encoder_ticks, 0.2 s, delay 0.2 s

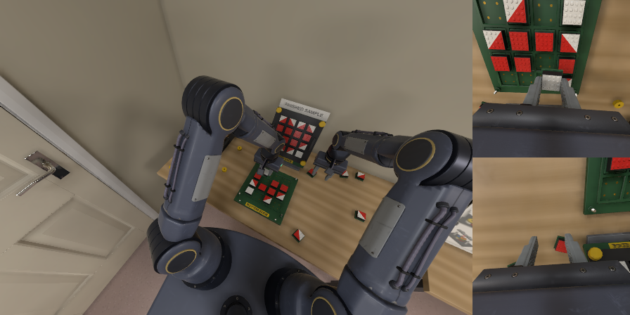R joints -13 48 -15 85 -12 50 18, 541 -184 898, 0 0 -100, 14 99 0, 46. L joints -32 46 -14 101 -16 36 22, 472 50 900, 10 -2 -99, 19 98 0, 31. Torso joints 541. Base. Camera 43 27 1546, 56 22 -80, 37 -93 0
1901,2592,1878,3014,1913,2614,2256,46,1689,2573,1884,3197,1868,2458,2300,31,541,0,0,2048

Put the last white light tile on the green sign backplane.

2051,2652,1893,2806,1927,2714,2109,46,1536,2578,1865,3298,1887,2402,2454,28,541,0,0,2048
